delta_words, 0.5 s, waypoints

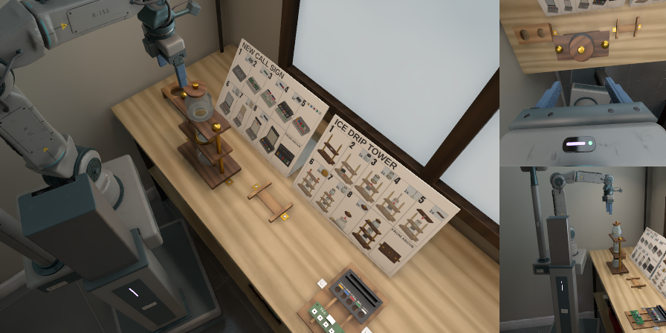R -200 639 691, 1 100 1, 63 0 -78, 86. Base. Camera 1095, -1 84 54, 100 1 0

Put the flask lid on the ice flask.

R left 28 up 5 near 21 tipaway 0 open 3 B500500500
